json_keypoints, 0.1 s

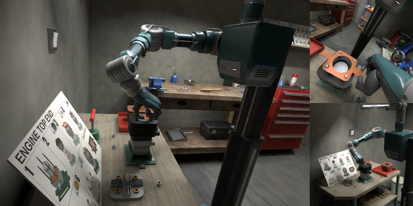R 432 54 999, -1 -18 -98, -100 -1 2, 7, tips 18 30 107, 18 61 108, 6 43 69, -10 41 61, -21 40 55. Base. Camera 574 645 1265, -26 -92 -30, -97 23 12
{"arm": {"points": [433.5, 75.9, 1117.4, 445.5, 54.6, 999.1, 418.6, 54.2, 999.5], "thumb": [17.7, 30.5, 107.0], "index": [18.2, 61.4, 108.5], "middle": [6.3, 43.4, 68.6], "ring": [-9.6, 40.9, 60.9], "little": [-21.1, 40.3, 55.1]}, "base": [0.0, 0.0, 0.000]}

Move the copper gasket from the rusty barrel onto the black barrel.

{"arm": {"points": [433.2, 75.0, 1113.7, 441.8, 54.3, 995.4, 421.8, 54.0, 995.6], "thumb": [18.0, 34.1, 104.1], "index": [19.1, 56.2, 105.8], "middle": [6.3, 43.4, 68.7], "ring": [-9.8, 41.0, 61.5], "little": [-20.7, 40.4, 55.1]}}
